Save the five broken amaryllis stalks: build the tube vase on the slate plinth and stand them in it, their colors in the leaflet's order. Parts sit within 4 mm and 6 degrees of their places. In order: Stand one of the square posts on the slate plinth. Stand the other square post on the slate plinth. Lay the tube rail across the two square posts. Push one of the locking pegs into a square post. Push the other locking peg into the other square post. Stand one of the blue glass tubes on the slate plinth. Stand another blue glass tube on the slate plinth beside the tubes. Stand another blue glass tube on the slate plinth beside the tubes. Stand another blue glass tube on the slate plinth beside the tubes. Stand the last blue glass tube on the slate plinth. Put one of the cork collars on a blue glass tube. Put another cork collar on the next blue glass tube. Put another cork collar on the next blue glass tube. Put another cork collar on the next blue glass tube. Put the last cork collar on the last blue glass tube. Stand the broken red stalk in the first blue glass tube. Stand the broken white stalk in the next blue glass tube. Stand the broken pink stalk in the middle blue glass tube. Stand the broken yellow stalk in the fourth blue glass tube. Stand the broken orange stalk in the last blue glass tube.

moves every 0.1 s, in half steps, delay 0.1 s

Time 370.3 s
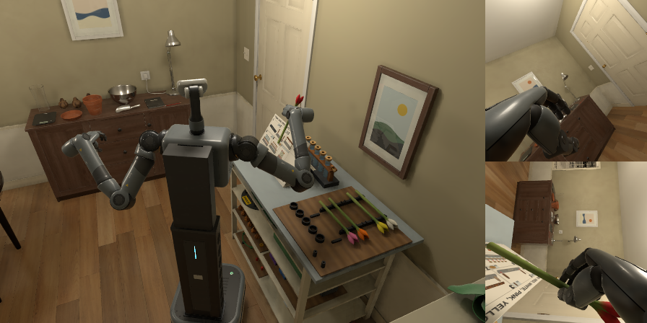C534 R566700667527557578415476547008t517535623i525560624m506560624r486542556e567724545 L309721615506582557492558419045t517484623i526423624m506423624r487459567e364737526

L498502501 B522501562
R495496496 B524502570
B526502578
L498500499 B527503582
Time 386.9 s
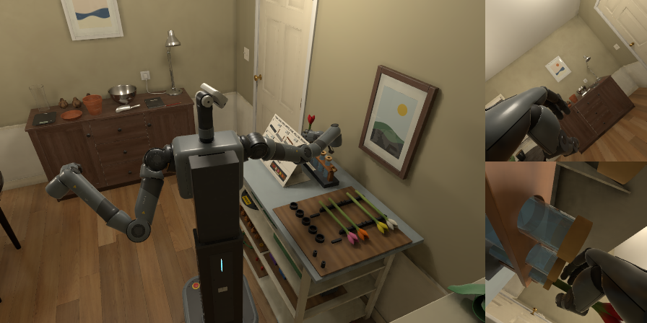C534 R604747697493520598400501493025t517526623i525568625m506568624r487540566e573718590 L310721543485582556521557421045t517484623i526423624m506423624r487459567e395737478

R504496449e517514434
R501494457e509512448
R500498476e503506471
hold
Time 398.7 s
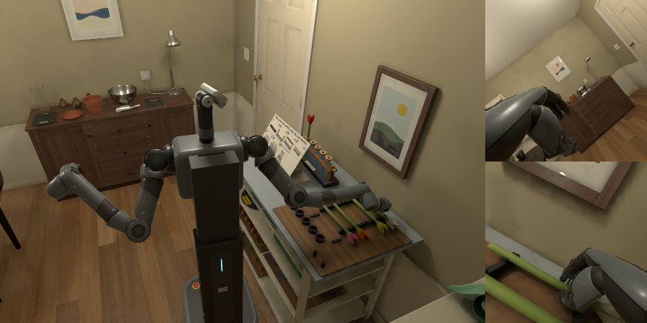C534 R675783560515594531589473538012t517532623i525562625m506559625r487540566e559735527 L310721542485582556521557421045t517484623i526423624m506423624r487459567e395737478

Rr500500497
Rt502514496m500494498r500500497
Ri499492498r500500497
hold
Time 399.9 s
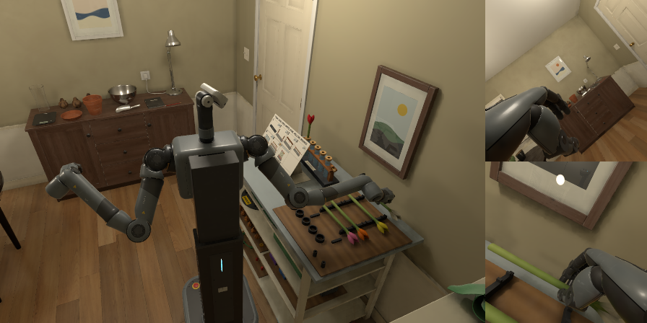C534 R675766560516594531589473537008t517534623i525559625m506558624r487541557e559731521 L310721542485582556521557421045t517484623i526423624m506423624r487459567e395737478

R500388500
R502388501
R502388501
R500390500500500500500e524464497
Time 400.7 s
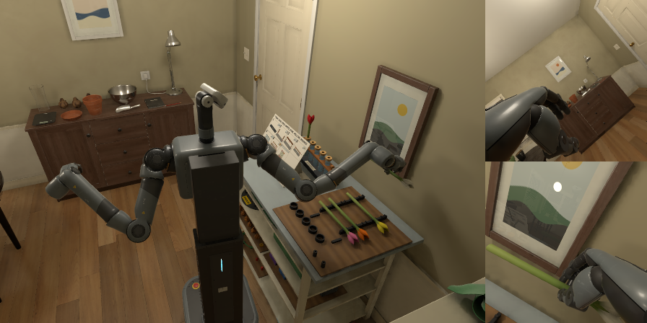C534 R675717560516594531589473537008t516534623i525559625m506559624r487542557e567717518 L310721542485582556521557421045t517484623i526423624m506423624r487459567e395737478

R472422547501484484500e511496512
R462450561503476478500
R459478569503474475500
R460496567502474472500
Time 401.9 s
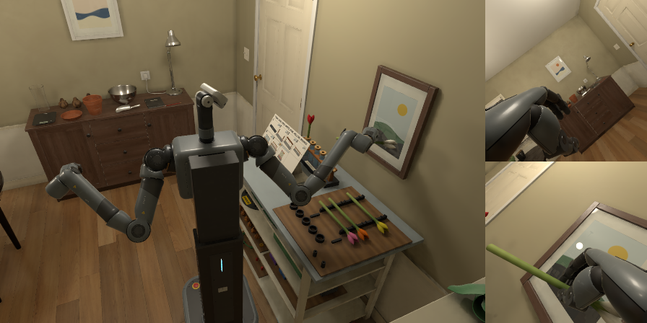C534 R655700596542576550536436568008t516534623i525559625m506559624r487542557e563731527 L310721542485582556521557421045t517484623i526423624m506423624r487459567e395737478

R470502550504472473500
R470502550502472472500
R470502550502472472500
R473502549504474473500
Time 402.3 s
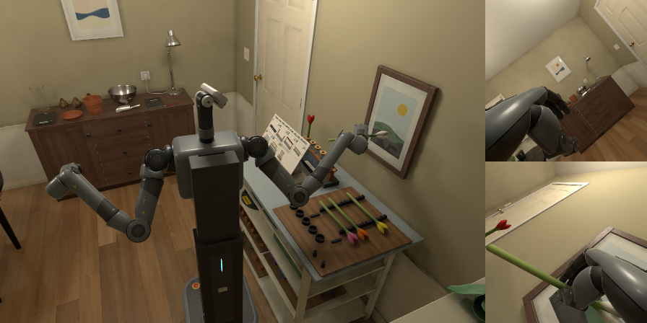C534 R649700608545566560508430571008t516534623i525559625m506559624r487542557e561735531 L310721542485582556521557421045t517484623i526423624m506423624r487459567e395737478

R473502549504474473500
R473502549504472473500
R474502548504472473500t503512496r500501500
R472502547502474472500
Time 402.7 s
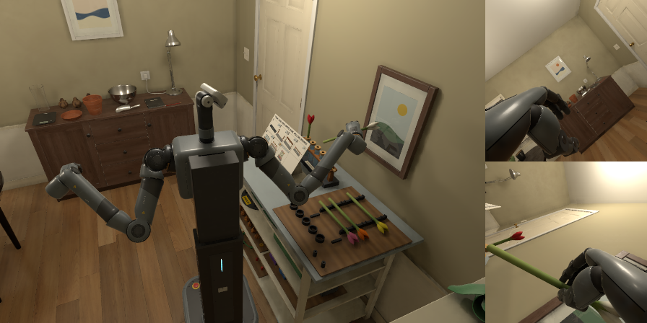C534 R643700619545555571479430568008t516534623i525559625m506559624r487542557e562737536 L310721543485582556521557421045t517484623i526423624m506423624r487459567e395737478

R472500547502474472500
R474500548504472473500
R473502549504472473500
R473502549501474474500
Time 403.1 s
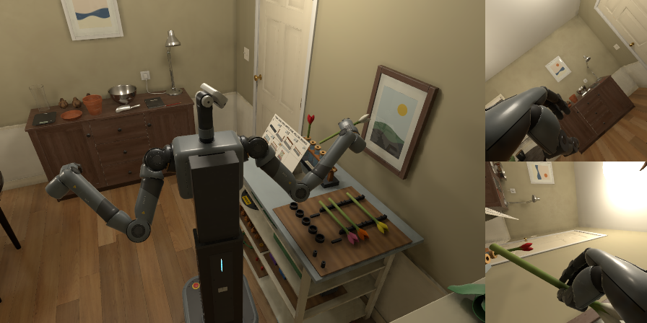C534 R637700630540544580452435560008t517534623i525559625m506558624r486543557e564738543 L310721542485582556521557421045t517484623i526423624m506423624r487459567e395737478

R473502549501474474500
R473502549502472472500
R473500552504474473500
R472502554504474473500
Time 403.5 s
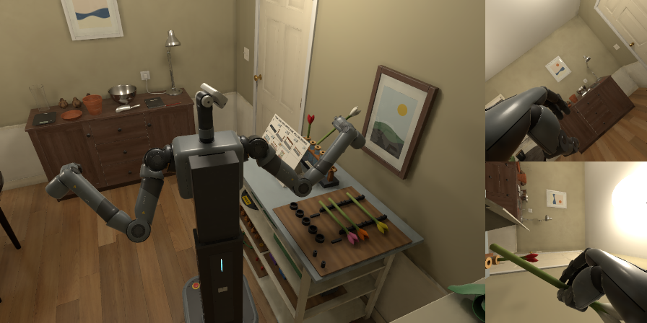C534 R631700641532536588429447547008t517534623i525559625m506558624r486543557e568736550 L310721542485582556521557421045t517484623i526423624m506423624r487459567e395737478

R471502555502474472500
R471502555502474472500
R470500557502474472500
R471500560501474474500t501512496
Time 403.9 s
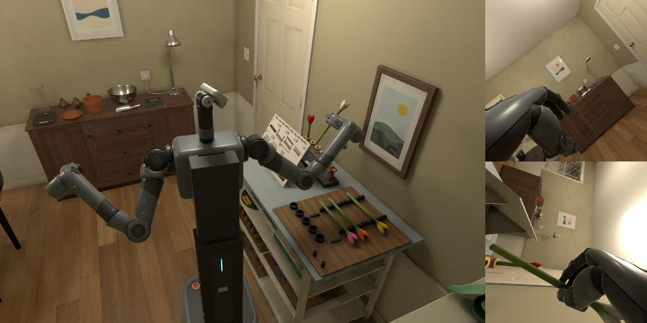C534 R624700653520528594412462530008t517534623i525559625m506558624r486543557e572732559 L310721543485582556521557421045t517484623i526423624m506423624r487459567e395737478

R468500563501474474500e522464542
R467500565502474472500e518462544
R465500568502472472500e515460552
R465504568503474475500e511460554
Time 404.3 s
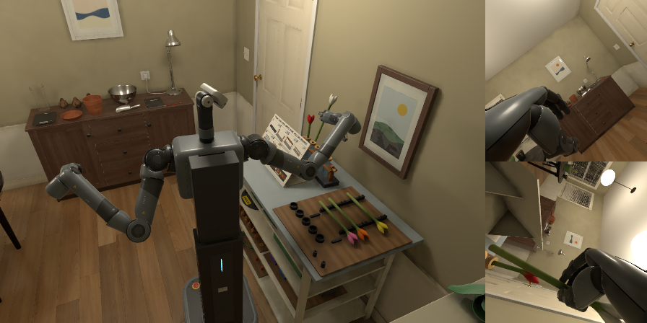C534 R617700667507524597402481511008t517534623i525559625m506558624r486543557e576725569 L310721543485582556521557421045t517484623i526423624m506423624r487459567e395737478

R467510565502478477500e506464551
R475520551503484482500e501476537
R487532525501492491500
R495528507500498497500
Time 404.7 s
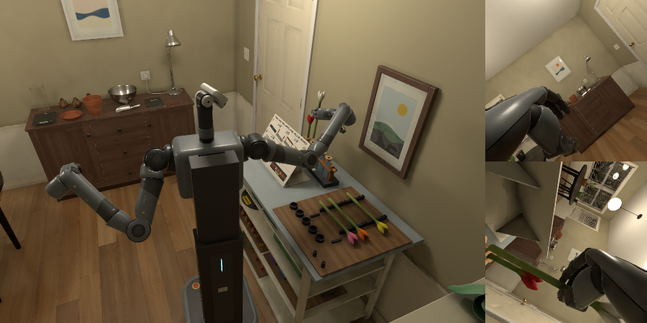C534 R609703681494522597400498494008t517534623i525559625m506558624r486543557e577717579 L310721543485582556521557421045t517484623i526423624m506423624r487459567e395737478

R500516500
hold
hold
hold
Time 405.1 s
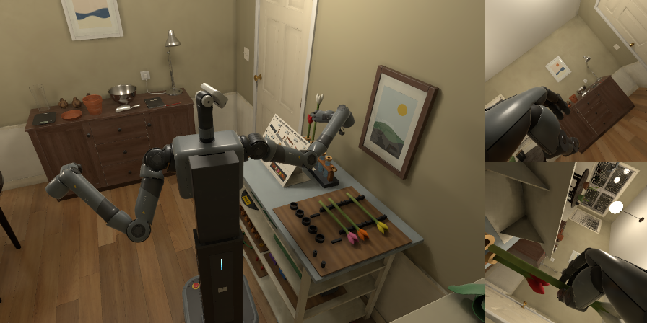C534 R609707682493522597400500493008t517534623i525559625m506558624r486543557e577718580 L310721542485582556521557421045t517484623i526423624m506423624r487459567e395737478

hold
hold
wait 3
R498498499
hold
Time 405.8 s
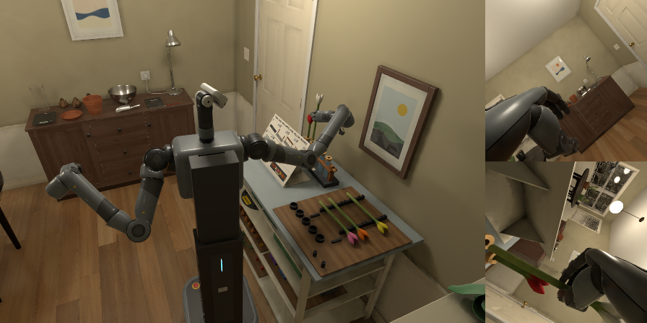C534 R609707682494522597400500494008t517534623i525559625m506558624r486543557e577718580 L310721543485582556521557421045t517484623i526423624m506423624r487459567e395737478

hold
hold
R501510498498500499500
R502518497
R501516498497500501500
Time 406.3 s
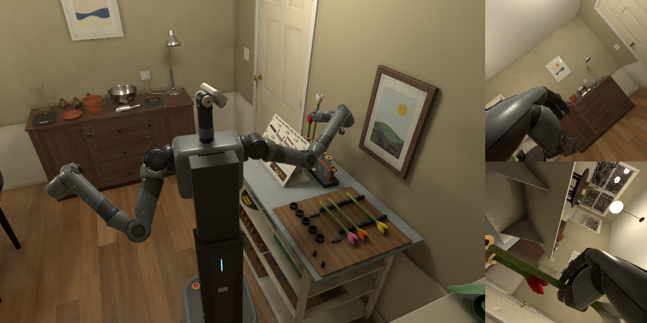C534 R609707682494522597400500494008t517534623i525559625m506558624r486543557e577718580 L310721543485582556521557421045t517484623i526423624m506423624r487459567e395737478

R499510502
R497508505
R497508505
R499508502
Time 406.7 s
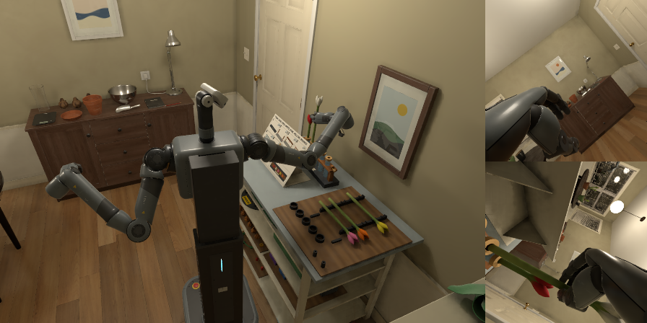C534 R609710682494524597400500493008t517534623i525559625m506558624r486543557e576719580 L310721542485582556521557421045t517484623i526423624m506423624r487459567e395737478

R501510498
R501512498
R503516499
hold
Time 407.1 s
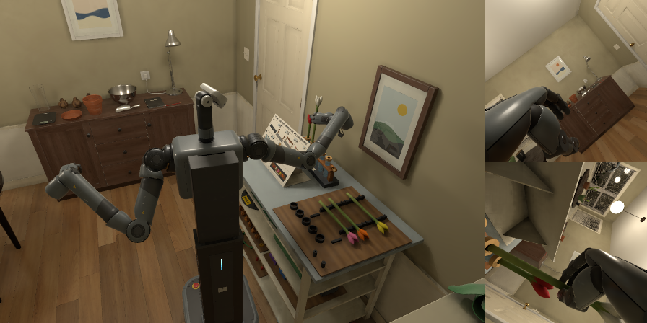C534 R608710682494523597400500493008t516534623i525559625m506558624r486543557e576720580 L310721542486582556521558421045t517484623i526423624m506423624r487459567e395737478

hold
hold
hold
R502500501
R502492501
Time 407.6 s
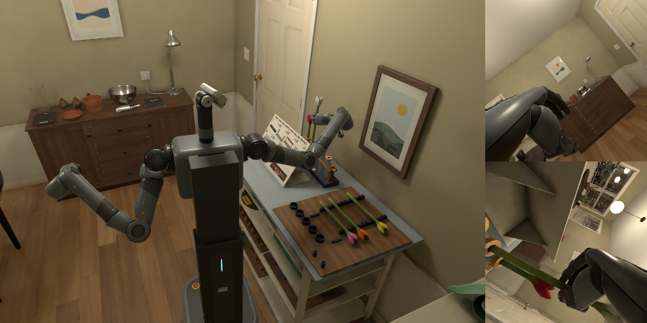C534 R609711682494523597400500494007t515534623i525558625m506557624r486543557e576720580 L310721542486582556521557421045t517484623i526423624m506423624r487459567e395737478

R502486501
R500482500
R498486499i499491496m500496498
hold
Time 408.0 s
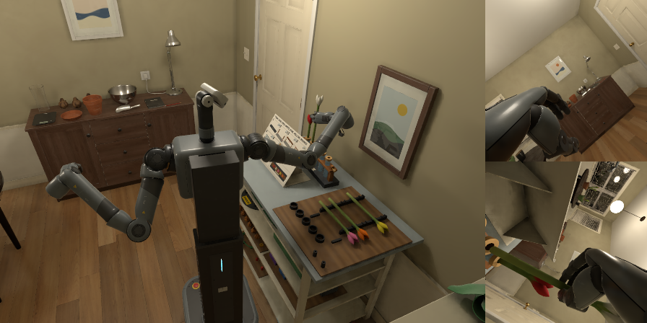C534 R609709682494524597400499494007t516534623i525558625m506557624r486543557e576719580 L310721543485582556521557421045t517484623i526423624m506423624r487459567e395737478

hold
hold
hold
hold
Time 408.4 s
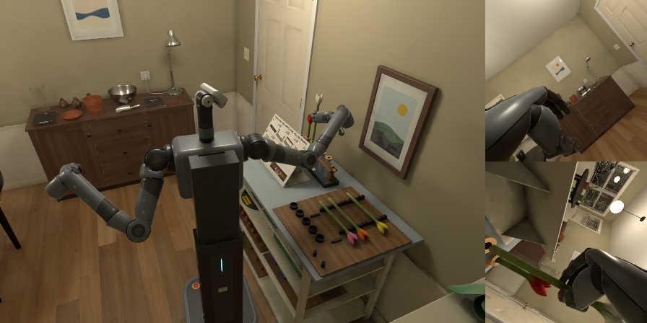C534 R609708682494524597400500494007t516534623i525558624m506557624r486543557e576719580 L310721543485582556521557421045t517484623i526423624m506423624r487459567e395737478

hold
R502504501498500499500
R504510501
R502512501
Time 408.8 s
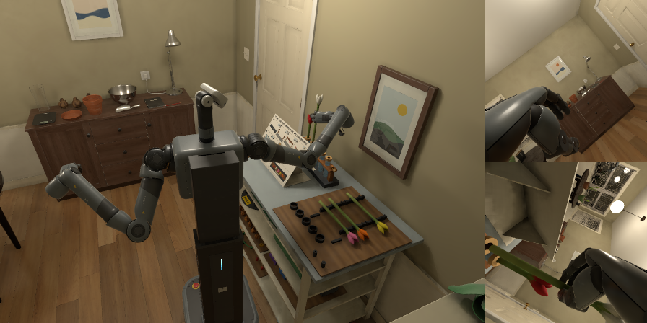C534 R609709682494524597400500494007t516534623i525558624m506557624r486543557e576719580 L310721542485582556521557421045t517484623i526423624m506423624r487459567e395737478

R498510503
R498508503t504512496m500497498
R498508503
R499508502
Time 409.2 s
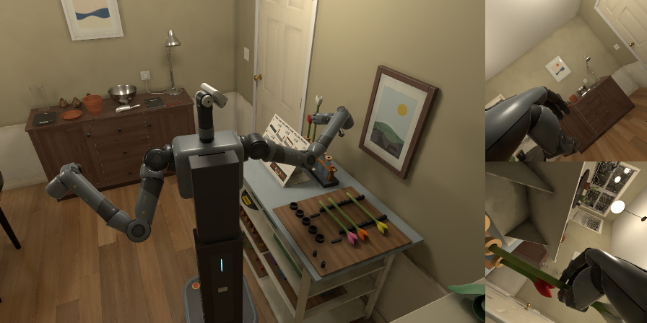C534 R609711683494524597400500494007t516534623i525558624m506558623r486543557e576719580 L310721543485582556521557421045t517484623i526423624m506423624r487459567e395737478

R500508500
R500506500
R499506497
R498504499
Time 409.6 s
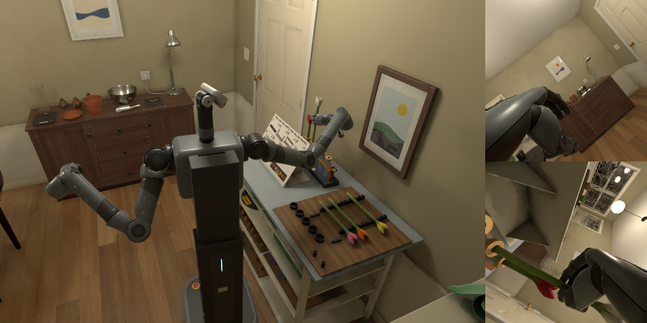C534 R609713683494524597400500494007t517534623i525558624m506558623r486543557e576720580 L310721543485582556521557421045t517484623i526423624m506423624r487459567e395737478

hold
hold
hold
R500516500
R501536498
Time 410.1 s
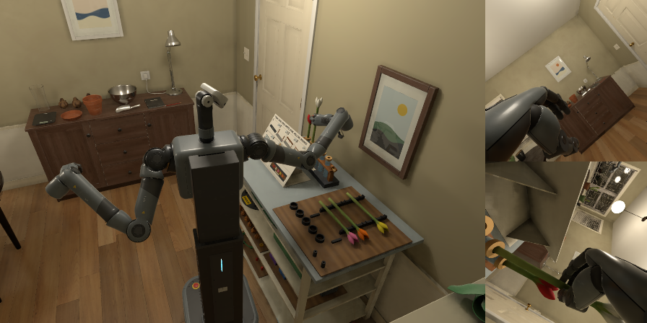C534 R609713683494524597400500494007t517534623i525558624m506558623r486543557e576720580 L310721543485582556521557421045t517484623i526423624m506423624r487459567e395737478

R501552498
R500556500
R500548500
R500534500
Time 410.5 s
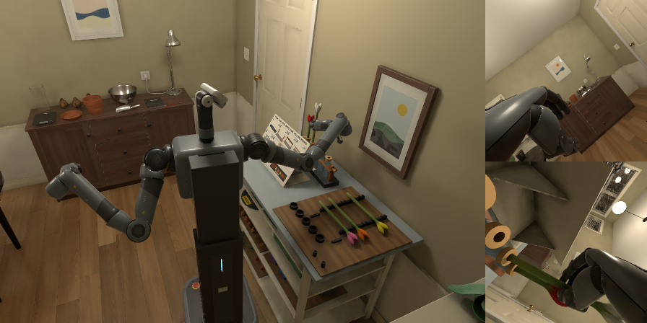C534 R609723683494524597400500493007t517534623i525558624m506558623r486543557e574723580 L310721543485582556521557421045t517484623i526423624m506423624r487459567e395737478

R500518500
hold
hold
hold
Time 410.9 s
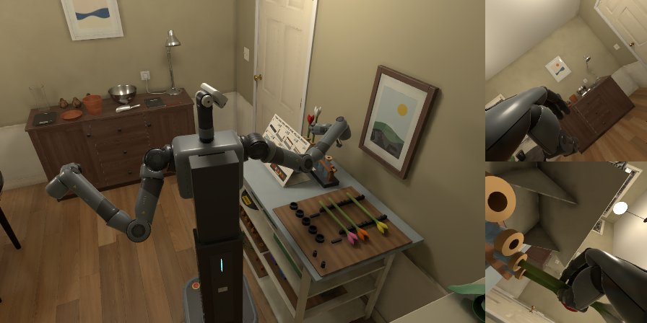C534 R609728683494524597400500494007t517534623i525558624m506558623r486543557e573725580 L310721543485582556521557421045t517484623i526423624m506423624r487459567e395737478

hold
R498522499501500498500
R497544498e497510493
R498558499501500498500
